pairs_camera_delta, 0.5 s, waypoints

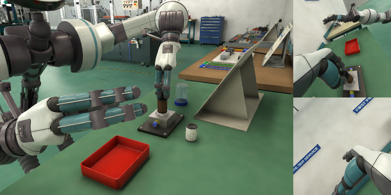R -46 8 366, 92 -21 34, 33 -7 -94, 119, tips 21 -13 152, 30 130 154, 6 130 155. L 57 -20 767, 1 93 37, 9 -37 92, 16, tips 20 -38 153, 34 -75 155, 9 -75 155. Camera 393, -2 -93 -37

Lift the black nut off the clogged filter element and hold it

R: position x=+0 y=+0 z=+0 | L: position x=-2 y=+1 z=+1 rotation rx=-0.4 ry=-38.9 rz=-15.6 grip=-15 thumb thumb_x=+4 thumb_y=-12 thumb_z=-3 index index_x=-1 index_y=+6 index_z=-2 middle middle_x=-1 middle_y=+8 middle_z=-4
